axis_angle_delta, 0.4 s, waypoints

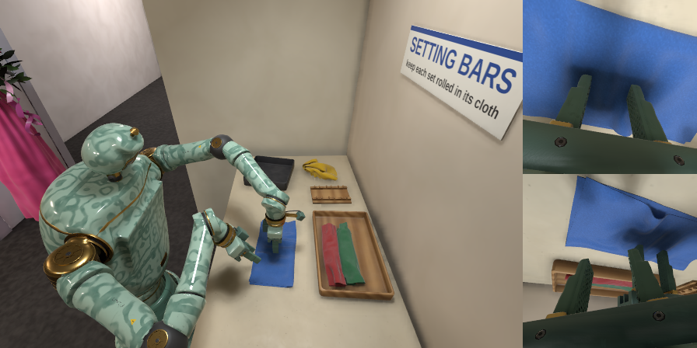R 523 -78 99, 56 15 -81, -45 88 -15, 40. L 595 18 33, -1 0 -100, -8 -100 0, 40. Base. Camera 614 -609 786, -7 82 -57, 100 5 -5

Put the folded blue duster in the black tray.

right position: -0.4 8.0 -5.3; rotation: 0.15 0.40 -0.90 28.7; gripper: 4.3
left position: 0.0 0.0 0.0
base: 0.0 0.0 0.0
